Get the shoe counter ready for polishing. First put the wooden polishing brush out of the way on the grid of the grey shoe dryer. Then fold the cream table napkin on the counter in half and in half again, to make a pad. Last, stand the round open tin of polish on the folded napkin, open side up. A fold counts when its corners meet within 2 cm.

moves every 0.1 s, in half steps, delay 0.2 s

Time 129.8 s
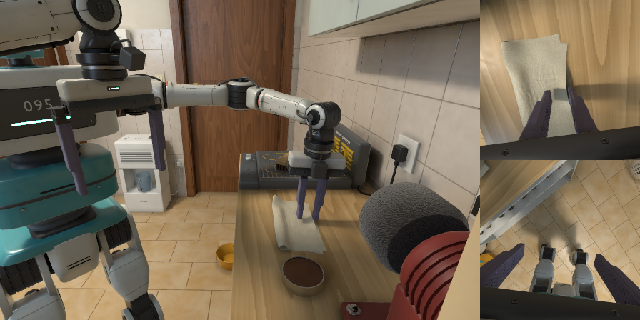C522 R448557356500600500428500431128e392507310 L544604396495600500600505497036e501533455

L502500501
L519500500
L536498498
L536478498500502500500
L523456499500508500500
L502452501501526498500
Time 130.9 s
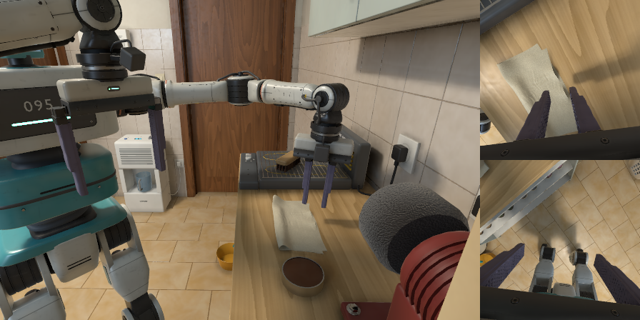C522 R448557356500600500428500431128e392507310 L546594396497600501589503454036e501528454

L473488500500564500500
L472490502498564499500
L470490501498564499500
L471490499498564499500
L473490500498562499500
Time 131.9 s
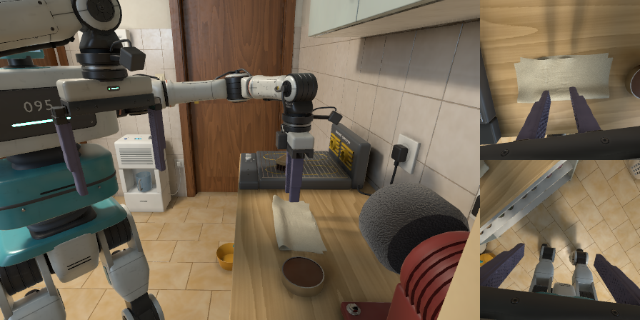C522 R448557356500600500428500431128e392507310 L532589396501600500500500400036e499528463

L500500500
hold
L498502499500500500540
L491518495499502498540
L484538491500502494540
L479552487500502492540
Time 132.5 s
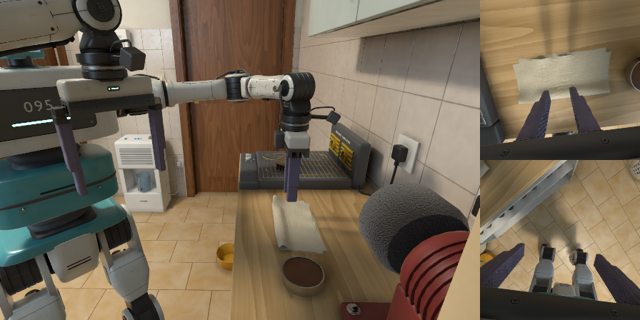C522 R448557356500600500428500431128e392507310 L532589396501600500498500400036e499529464

L477556487499504491540
L484548491499502496540
L491536495501500498540
L497526497500500500522
L500518500e501496502
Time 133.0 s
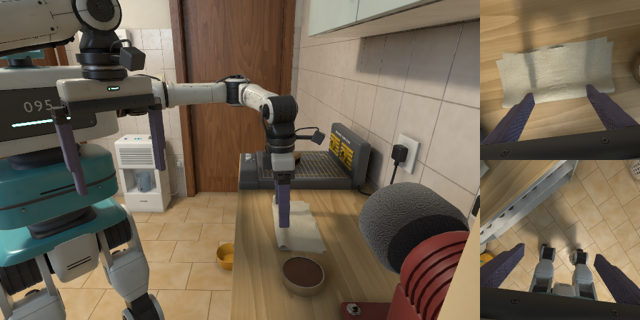C522 R448557356500600500428500431128e392507310 L527602393507600500496500400116e499532464

L502510501498498499500
L500502500498496499500
L499502504500492500500
L499500504500488500500
L499500504500486500500
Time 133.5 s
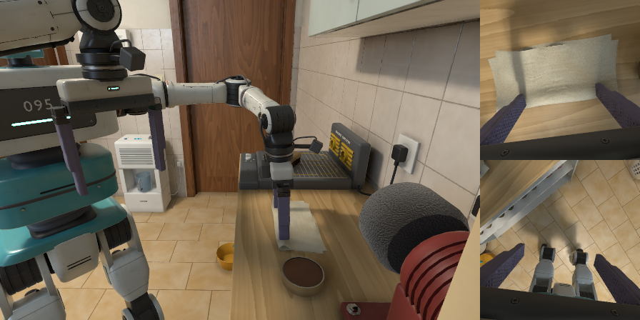C522 R448557356500600500428500431128e392507310 L527606393507600499498500400128e499532465

L499500504500488500500
hold
L500500500500498500500
hold
hold
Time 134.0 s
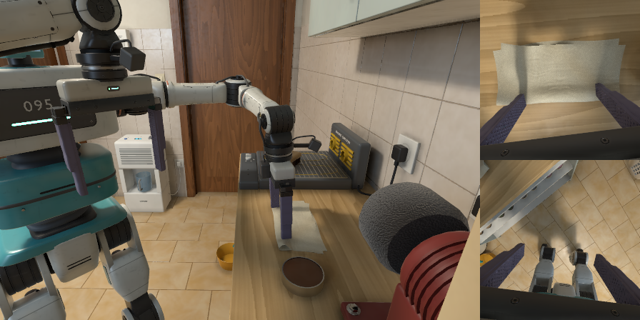C522 R448557356500600500428500431128e392507310 L526606394507600500507500400128e499532465

L506470506500496500490
L514448515500492500490
L530462532499480502460
L544490547501470504460
L554504556498466506460
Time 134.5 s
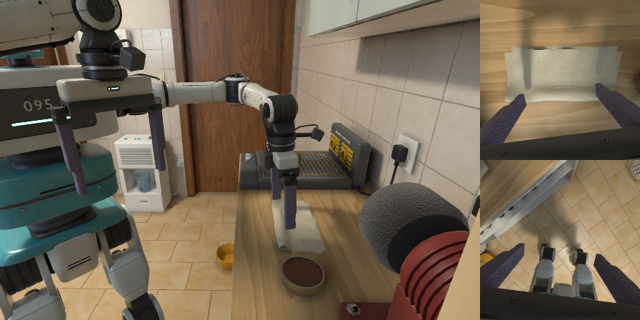C522 R448557356500600500428500431128e392507310 L530598397507600500515499401125e498530467

L556506557499466504460
L554504556499464504460
L552504556499464504460
L551508553499468504460
L546514548499472502477
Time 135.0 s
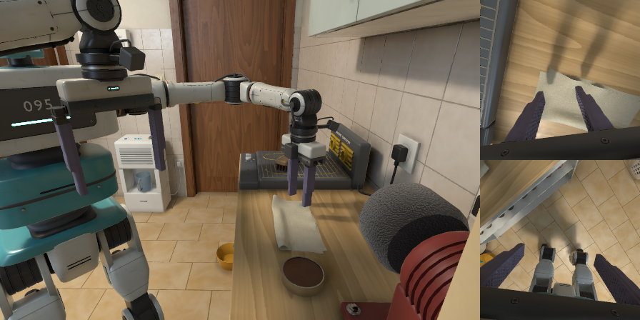C522 R448557356500600500428500431128e392507310 L544599413501600500546500411037e497531471

L529528528500482500500
L512536510
L501530502
L500520500500500500500
hold
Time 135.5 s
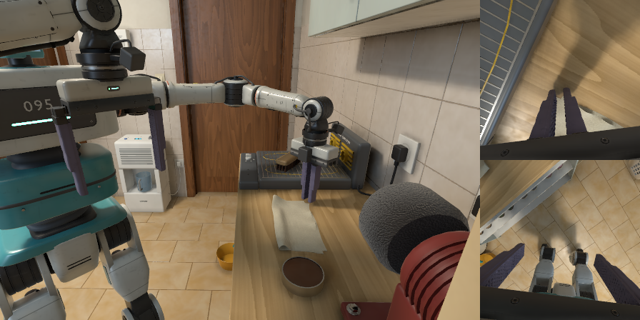C522 R448557356500600500428500431128e392507310 L551606420500600500558500419014e497533471

hold
hold
L497504503500500500493
L496504505
L496506507
L496506505502500501500
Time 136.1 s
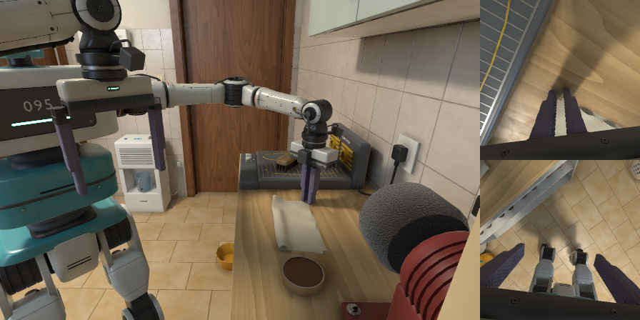C522 R448557356500600500428500431128e392507310 L551607420500600499559500419013e496533472

L496506505502500501497
hold
L499506502502500501506
hold
hold
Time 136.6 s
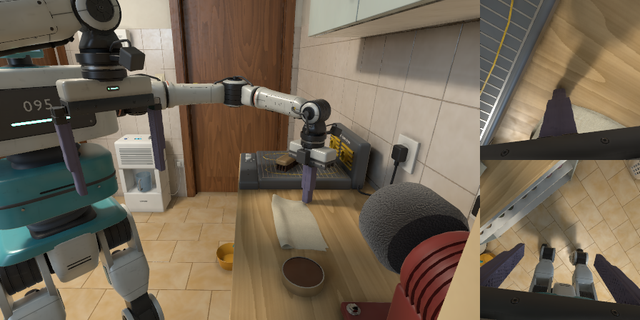C522 R448557356500600500428500431128e392507310 L550607420500600500559500419000e496533472

hold
hold
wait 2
L503506503
L507506504
L506506508
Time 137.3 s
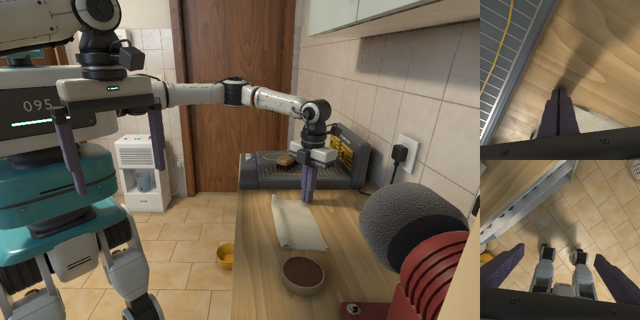C522 R448557356500600500428500431128e392507310 L550607420500600500559500419002e496533472

L502506513
L501506517
L499506516
L498506512
hold
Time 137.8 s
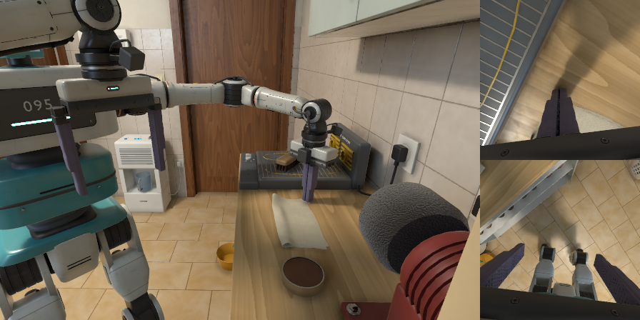C522 R448557356500600500428500431128e392507310 L551607423500600500559500419002e496533473

hold
hold
L499488504
L499472504
L500466500
L501470498
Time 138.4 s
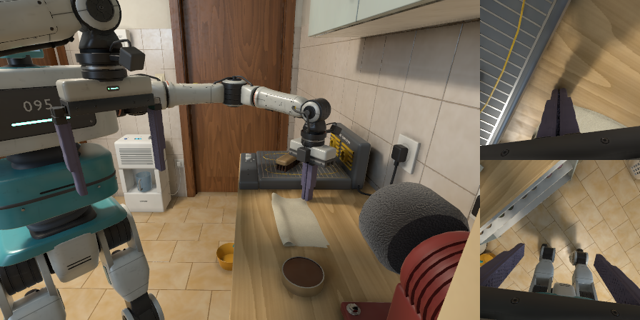C522 R448557356500600500428500431128e392507310 L551605424500600500559500419002e495533474

L500484500
L500496500
hold
hold
L502506501500516500500
L504512501500530500500
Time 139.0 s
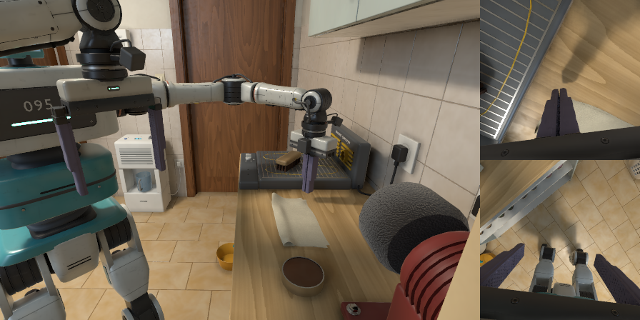C522 R448557356500600500428500431128e392507310 L551600424500600500559501419002e495532474

L504516501498538499500
Re500500500 L503518503498540499500e499496502
L503518503500536500500
L504516501500530500500
L502518501500518500500
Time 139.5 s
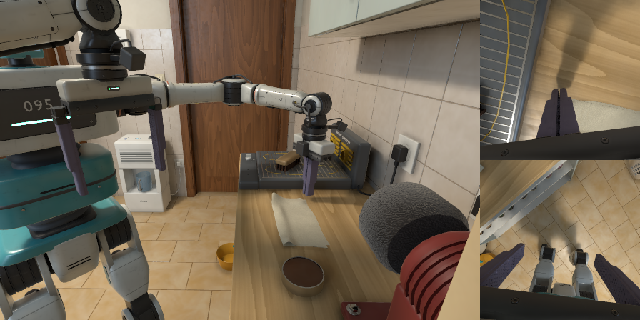C522 R448557356500600500428500431128e392507310 L552604425500600500532500405002e495532474

L502518501
L500512500500502500500
hold
hold
L498504508
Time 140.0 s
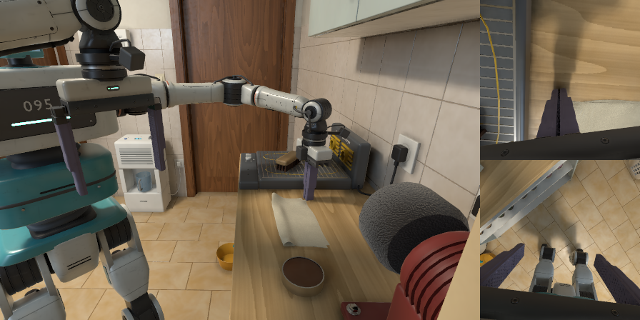C522 R448557356500600500428500431128e392507310 L552607424500600500521500402002e496533473

L496504513
L497506518
L497506518
L498504514
hold
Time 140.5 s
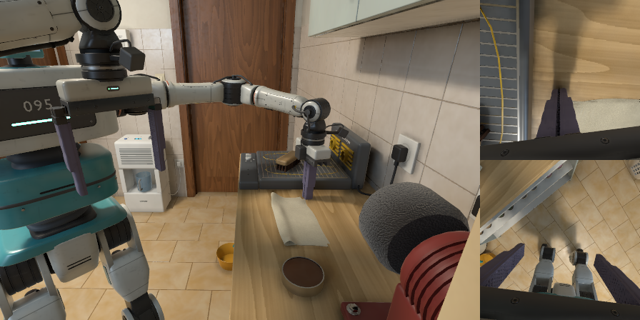C522 R448557356500600500428500431128e392507310 L552607427500600499520499402002e494533476

hold
hold
L499478502
L495454496
L478444470501504498500
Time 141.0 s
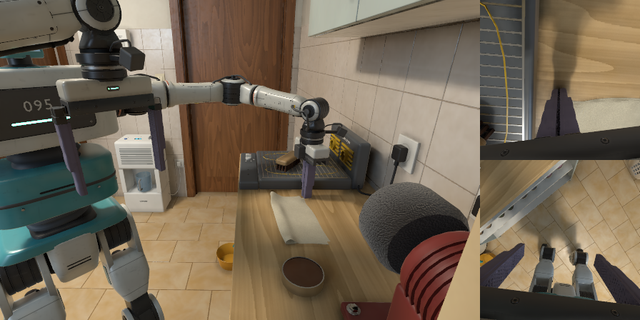C522 R448557356500600500428500431128e392507310 L551605428500600500521500402002e494532476

L461450444501508498500
L449462428502510501500
L444470422501512502500
L446474425499512502500
L450476430500512500500
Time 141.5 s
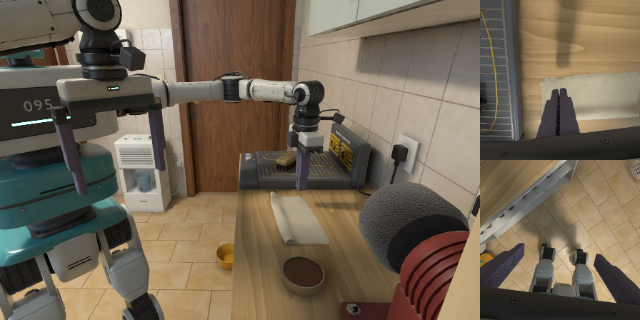C522 R448557356500600500428500431128e392507310 L541593413500600501513500401002e496530473

L463482445500508500500
L474488463499506502500e506490481
L486494483
hold
L500502500500500500500
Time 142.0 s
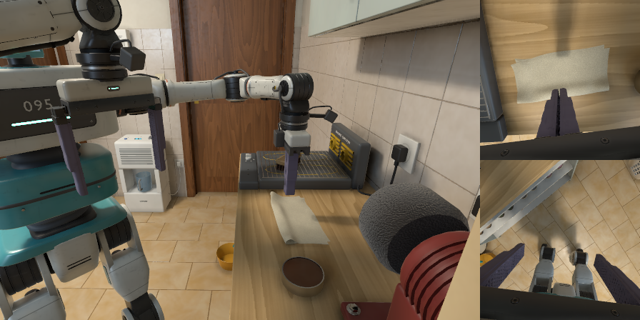C522 R448557356500600500428500431128e392507310 L532589400500600500506500400002e498528467

hold
L498504499500500500540
L494520498500500500540
L489540496500498500540
L487558496500498500540
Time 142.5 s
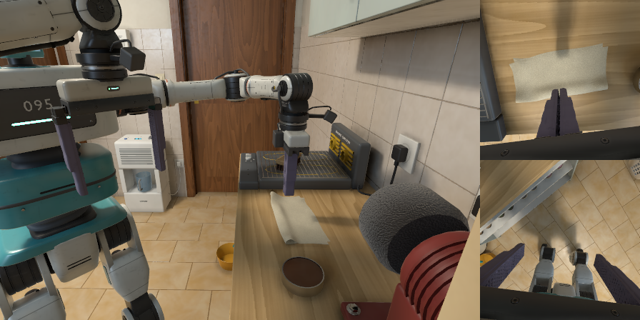C522 R448557356500600500428500431128e392507310 L531591400500600501506500400014e498529467

L487566496500498500540
L490556497498500499540
L496542499498500499540
L500526500500500500525
L500516500
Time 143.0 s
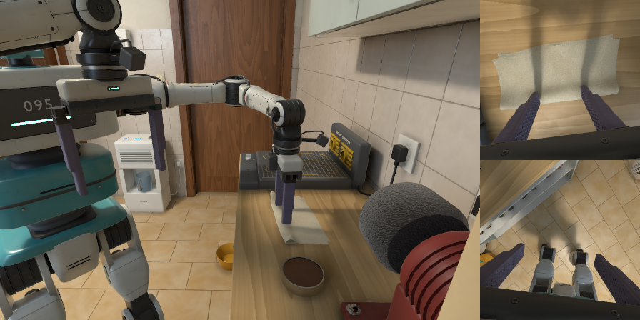C522 R448557356500600500428500431128e392507310 L529605399500600500507500400094e498533468

hold
hold
hold
L497504495499484502500
L493502489499464502500
L488502484500448500500
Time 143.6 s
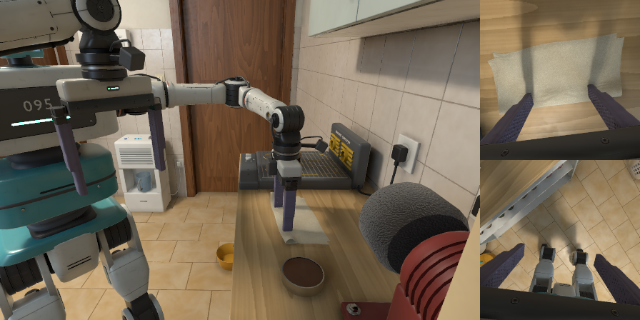C522 R448557356500600500428500431128e392507310 L529607399500600500509500400101e498533467

L487502481500440500500
L486502479500434500500e507494485
L486504479500432500500
L487504479500432500500
L487504479500432500500
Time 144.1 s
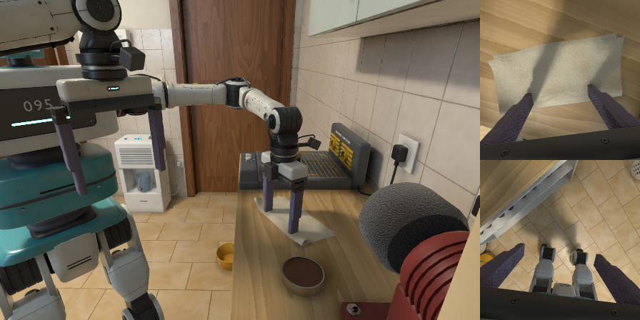C522 R448557356500600500428500431128e392508310 L526607394500600500558500418101e499533464

L487504479500432500500
L487504479500434500500
L487504479500436500500
L489504482500442500500
L491504487500456500500
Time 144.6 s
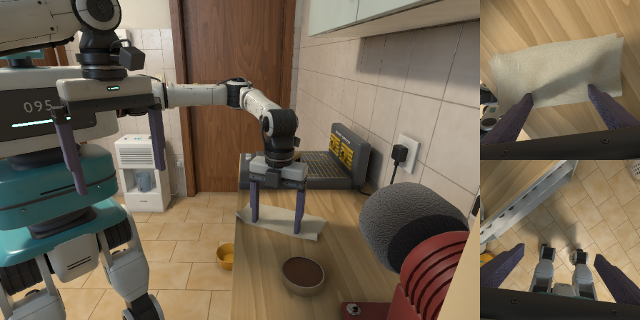C522 R448557356500600500428500431128e392507310 L522607389500600500595500467101e500533460

L494502492500470500500
L497494497500484500500
L498480499
L501466498
L500462500
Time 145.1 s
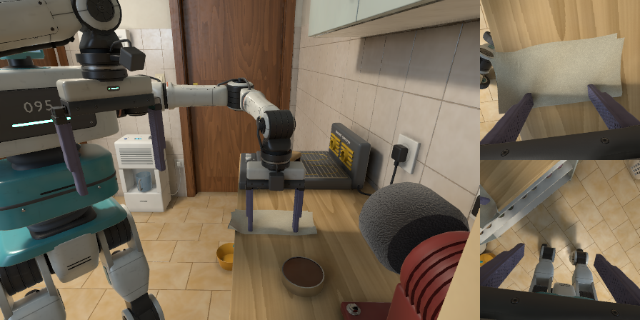C522 R448557356500600500428500431128e392508310 L520606386500600501600500497101e500533458

L500476500
hold
hold
L482500503499500491470
L465500506499500483500
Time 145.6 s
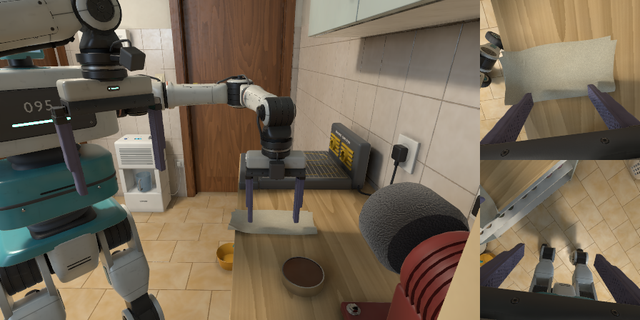C522 R448557356500600500428500431128e392507310 L520600386500600501600500497101e500532458

L449498510497500474500
L438498510499500470500e494490519
L431500513499500468500
L432500511499500468500
L445508510499500470500
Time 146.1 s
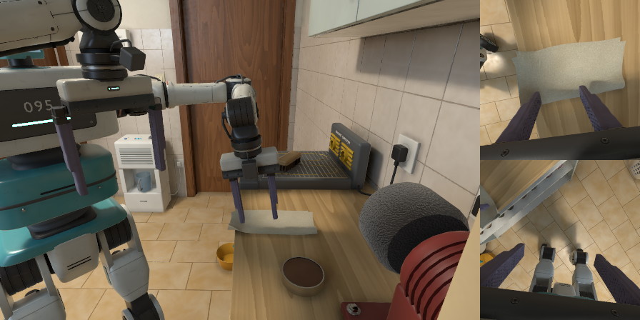C522 R448557356500600500428500431128e392507310 L508600388521598499598479497071e499530464

L462518509499500475500
L488532505500500481500
L513540500499500489500
L525532499500500494500
L525516499501500496500
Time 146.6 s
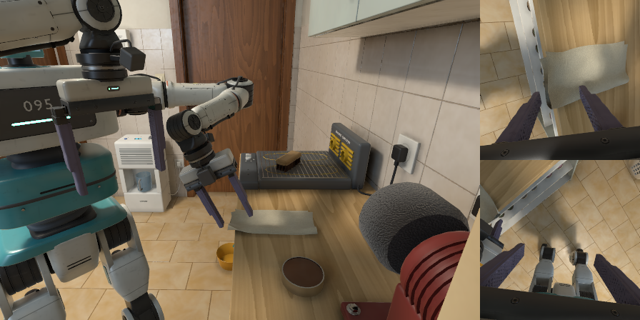C522 R448557356500600500428500431128e392507310 L498605390544590498590456497071e500534459

L519496500
L513482500
L506476500
L502476501
L500484500
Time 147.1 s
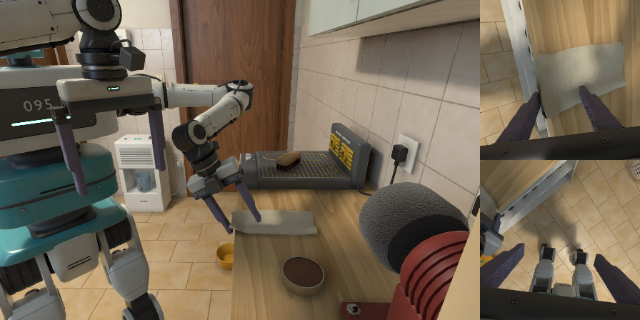C522 R448557356500600500428500431128e392507310 L504605390546589498589454497071e500534460

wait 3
L500500500500500500460
L500500500500500500460
L500500500500500500460
hold
hold
L500500500500500500460
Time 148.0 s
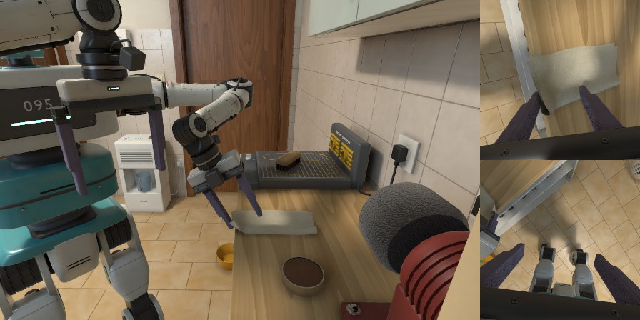C522 R448557356500600500428500431128e392507310 L504603390546589498589454497061e500533460

L500500500500500500470
hold
hold
hold
L508492500499500502500
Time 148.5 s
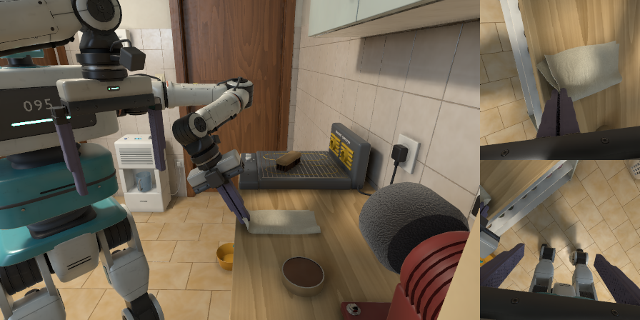C522 R448557356500600500428500431128e392507310 L504603390546589498589454497002e500533460

L523476501500500508500
L537466501500500513500
L549464503501500517500
L558470503500500519500
L562476502500500521500
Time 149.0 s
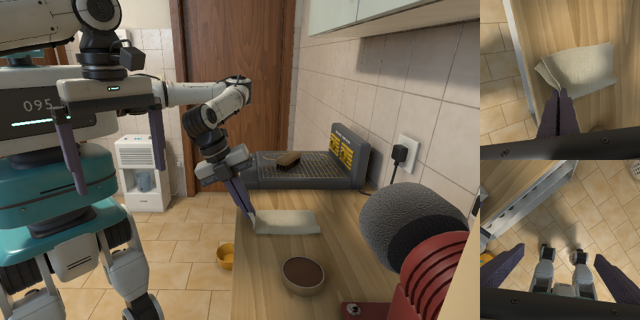C522 R448557356500600500428500431128e392507310 L510597390540592498592460497002e499530465

L566484501500500521500
L567496500501500523500
L565508501501500525500
L564516503501500525500
L562526502501500523500e510500459
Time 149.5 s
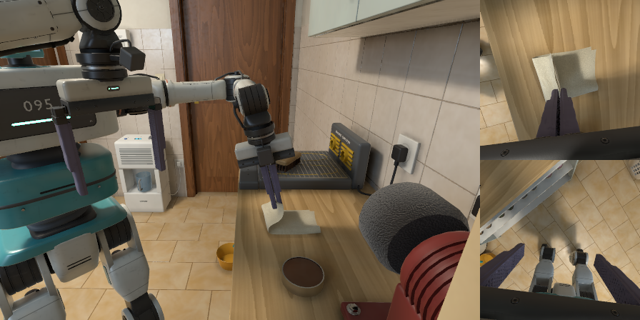C522 R448557356500600500428500431128e392507310 L527593391519598499598481497002e499529464

L559536499502500521500
L554540500500500519500
L547538502501500517500
L533524502501500511500
L514510502
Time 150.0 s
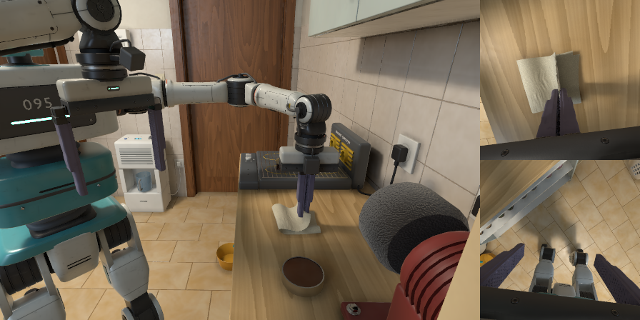C522 R448557356500600500428500431128e392507309 L543601391496600500600504497002e502532451

hold
hold
hold
L507498498500504500500
L513492498500510500500
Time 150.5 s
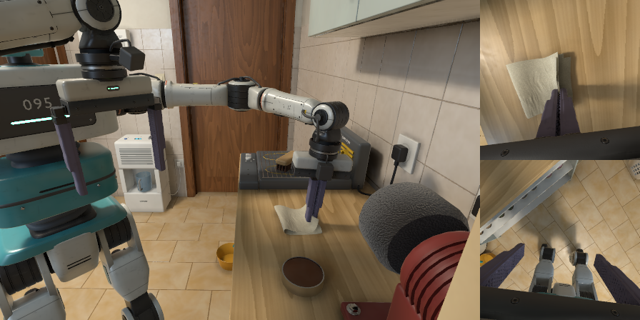C522 R448557356500600500428500431128e392507309 L545603391493600500600507497003e502532449

L513500498500512500500
L511510497500508500500
L506510500500504500500
hold
L500504500
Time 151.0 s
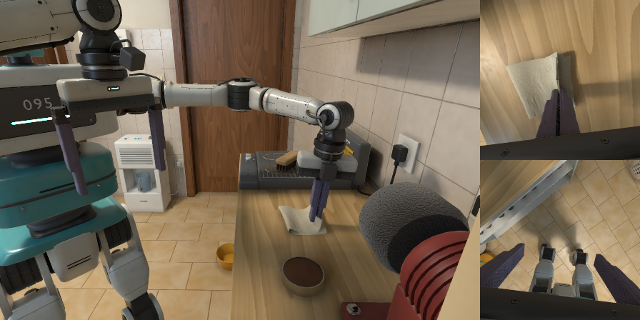C522 R448557356500600500428500431128e392507309 L548603391493600501599507489003e502532445

hold
L500500500
hold
hold
hold
L500500500
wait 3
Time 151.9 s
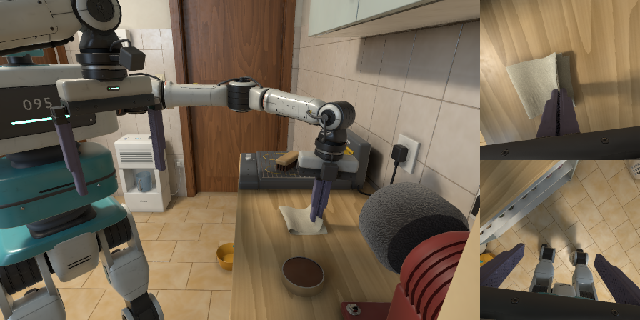C522 R448557356500600500428500431128e392507309 L548603391493600501599507489003e502532445

L500502500500500500534
hold
hold
hold
hold
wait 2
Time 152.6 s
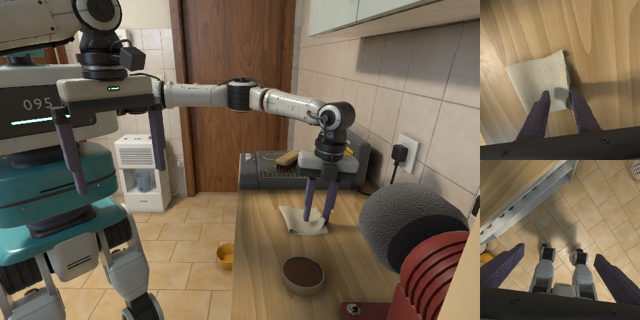C522 R448557356500600500428500431128e392507309 L548603391493600501599507489037e502532445

L513500500
L534502500
L545498497
L545488497
L521466498499498498500
L485442500499494496500
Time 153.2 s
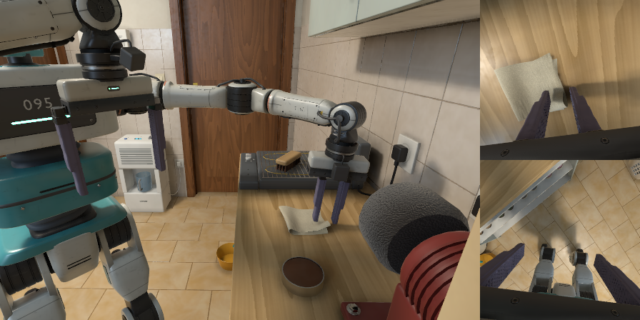C522 R448557356500600500428500431128e392507309 L556602390492600501599508489037e502532435

L455440503500486492500
L432458502500480492500
L430474502500482494500
L445482502499486496500
L466490500501490498500
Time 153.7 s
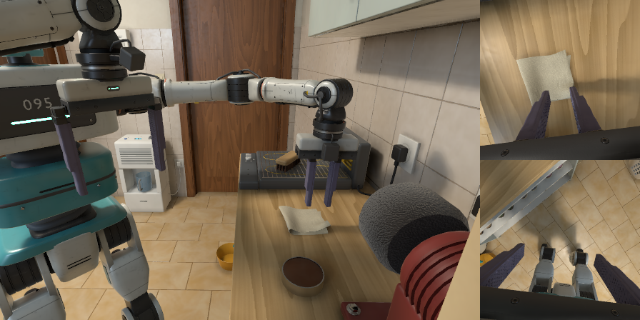C522 R448557356500600500428500431128e392507309 L545590391499600500600501501037e501527451

L485496500
hold
hold
L496502484500500500540
L494502473500500500540
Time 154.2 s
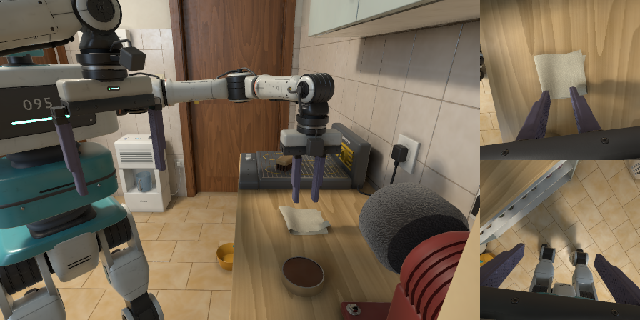C522 R448557356500600500428500431128e392507309 L540589391500600500600500506037e501527455

L496500480500500500540
L500500494500500500540
L500500500500500500540
L500500500500500500534
hold
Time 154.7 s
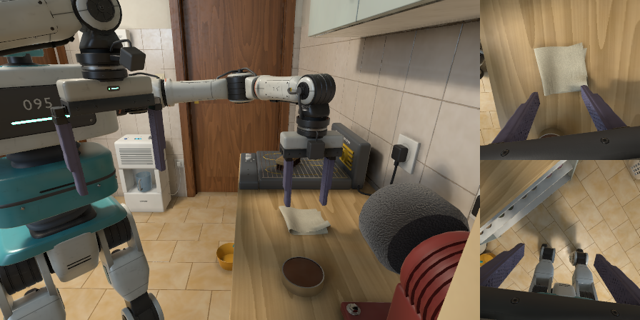C522 R448557356500600500428500431128e392507309 L540589387500600500600500506086e501527451

hold
hold
L493500475490496499500
L485500445480492498500
L476502422474490496500
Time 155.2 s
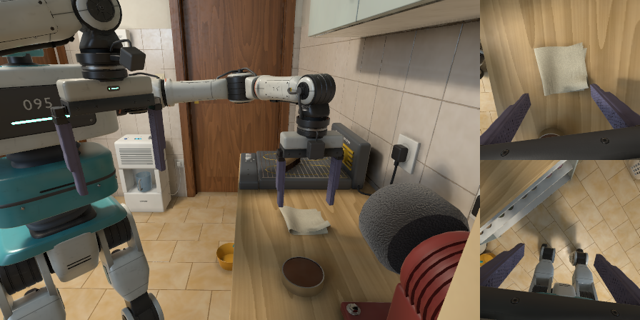C522 R448557356500600500428500431128e392507309 L539589385501600497600500507111e501527452

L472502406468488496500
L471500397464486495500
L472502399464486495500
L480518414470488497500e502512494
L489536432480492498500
